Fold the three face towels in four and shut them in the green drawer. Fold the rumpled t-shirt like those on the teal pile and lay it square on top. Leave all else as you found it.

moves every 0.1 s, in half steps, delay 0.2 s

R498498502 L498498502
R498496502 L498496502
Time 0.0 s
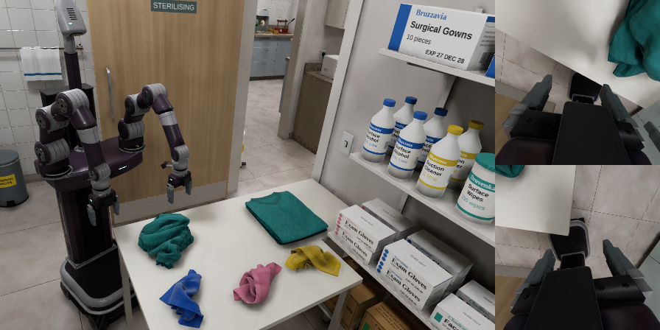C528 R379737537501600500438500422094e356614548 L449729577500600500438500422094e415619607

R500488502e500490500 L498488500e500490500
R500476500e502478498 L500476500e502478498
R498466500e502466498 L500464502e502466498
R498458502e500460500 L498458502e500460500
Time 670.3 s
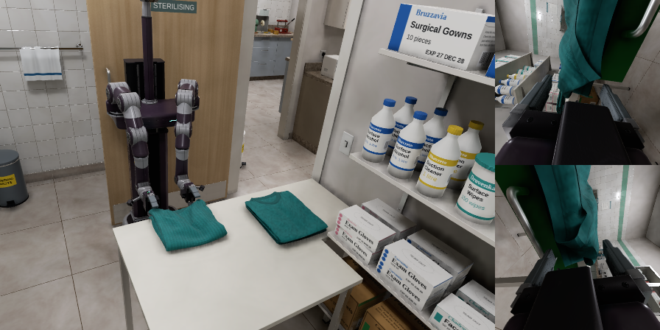C528 R423753569550509414504400492094e387680629 L468753597550507414497600506094e437684668

R509496483 L509496483
R509496485500500502500 L508498487
R508498487 L508498487
R508498487 L508498487
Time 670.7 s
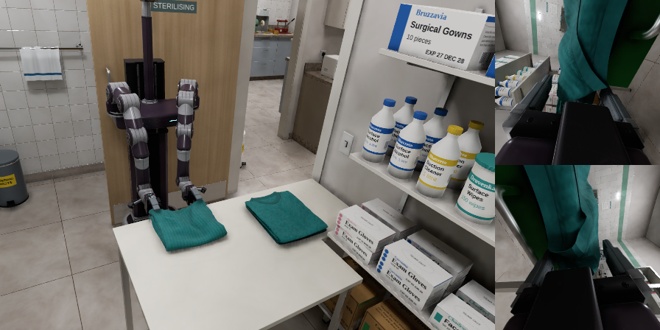C528 R426752565550509414504400492094e387681628 L470753593550507414497600506094e438685667

R508498487 L506498489
R506498491 L503498493
R503496494 L503498494
hold
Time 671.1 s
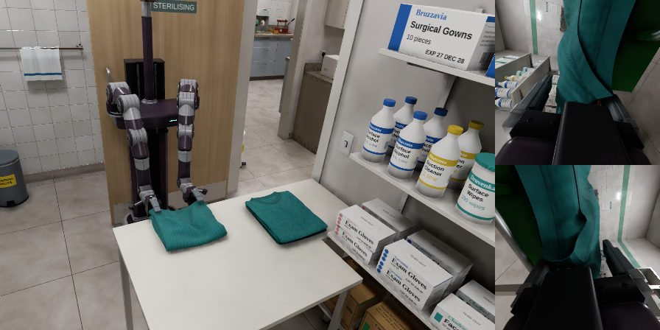C528 R428753562550509414505400492094e387681628 L472753590550507414497600506094e439686667

hold
hold
R500494502 L500494502e501498504
R500490502498500498500e500498498 L500488502e501494504
R500488502496500497500 L499484504
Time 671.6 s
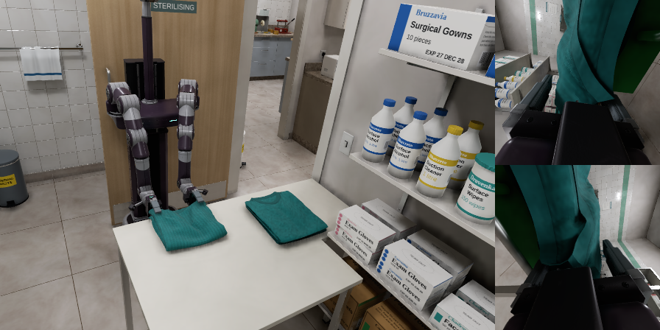C528 R428752561550509414505400492094e387681628 L472753589550507414497600506094e439686667

R499488504496500497500 L499484504
R499484504496500497500 L499484504498500500500
R497486504 L499486506
R495488507498500498500 L496488509
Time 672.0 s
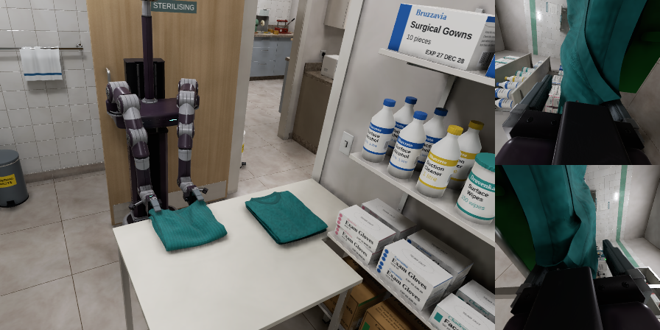C528 R428750561550507414504400494094e387681627 L472750589550507414497600506094e439683667

R494488511 L493490513
R493490515 L492490513
R493490515 L492490513498500498500
R493490513498500500500 L493488513
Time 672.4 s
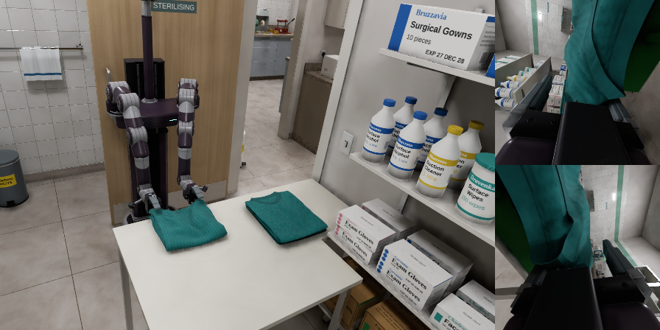C528 R427748563550505414502400495094e388679627 L471748591550506414497600505094e439680666

R494488511 L495488513
R494486511498500500500 L496488511498500500500
R494486509 L494488509
R496486509498500500500 L494486509498500500500
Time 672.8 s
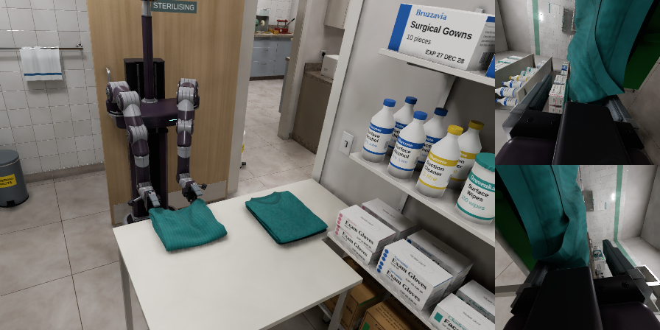C528 R426746565550505413502400496094e388676627 L470746594550505413498600505094e438678666

R496486509 L497484507
R497484507 L497484507
R497484507 L497484507
R499482504 L497484506
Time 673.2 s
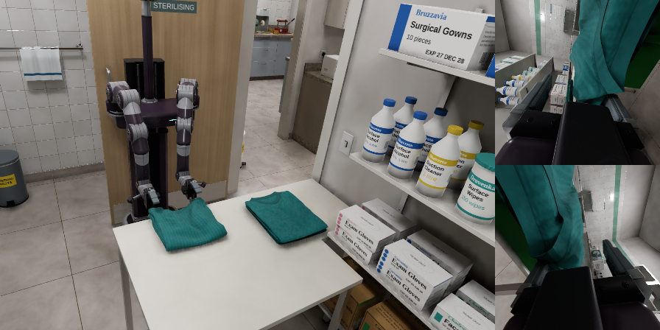C528 R425743567550504413502400497094e388673627 L469743595550504413498600503094e438675666

R499484504 L497484504
R497484504 L499484504
R497484504 L499484504
R500486502 L499486504
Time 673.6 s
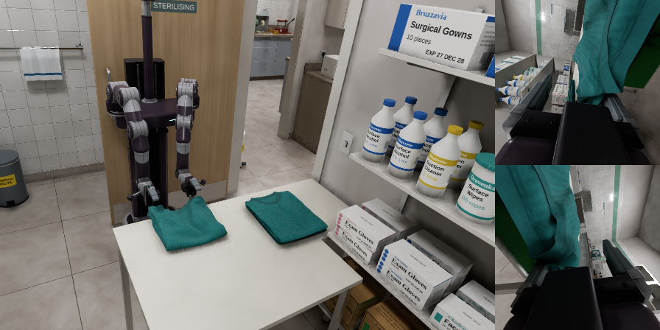C528 R424740568550504413502400497094e389670627 L468740596550504413498600503094e437672666

R500490502 L500490502
L500494502
hold
hold
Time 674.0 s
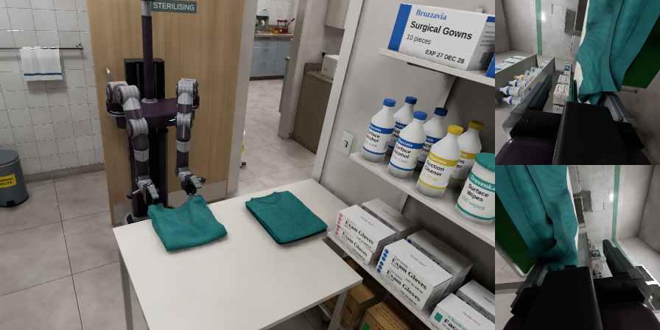C528 R424738568550504413502400497094e389668626 L468738597550504413498600503094e437669665

hold
R499498504500500500460 L500498502500500500460
R499498504500500500460 L500498502500500500460
R500498502500500500460 L500498502500500500460
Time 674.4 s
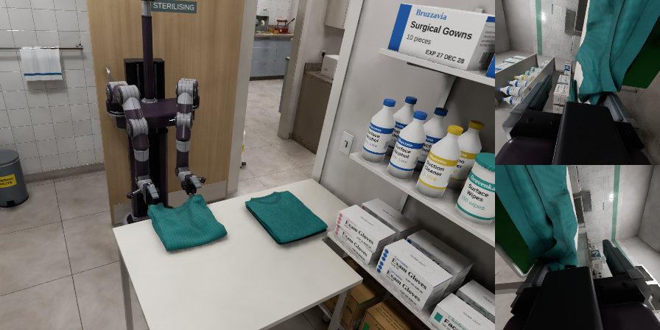C528 R424738568550504413502400497091e389668626 L468738597550504413498600503079e437669665

R500498500500500500460 L500498502500500500460
R500498502500500500460 L500498502500500500490
R500498502498500500490 L500498502500500500493
R500496502498500500494 L500498502500500500492
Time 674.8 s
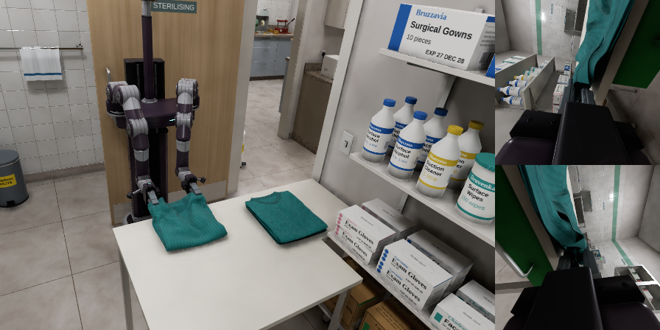C528 R424738568550504413502400496013e389668626 L468738597550504413498600504014e437669665

R500496502500500500494 L500498502498500500495
hold
hold
R500502502 L500502502
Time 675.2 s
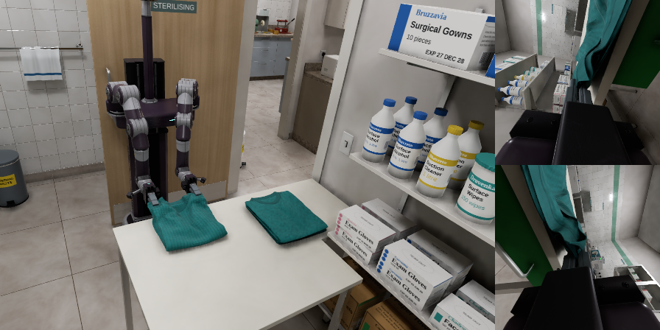C528 R424738568550504413502400497009e389668626 L468738597550504413498600503006e437670666

R500508502 L500506502
R500512502 L500512502
R500516502 L500518502
R500520502 L500520502
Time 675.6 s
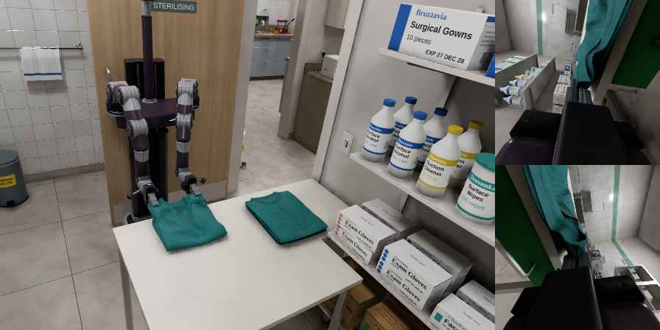C528 R424739568550504413502400497009e389669627 L468739597550503413498600503006e437671666

R500520502 L500520502
R500518502 L500518502
R500514502 L500514502
R500510502 L500510502
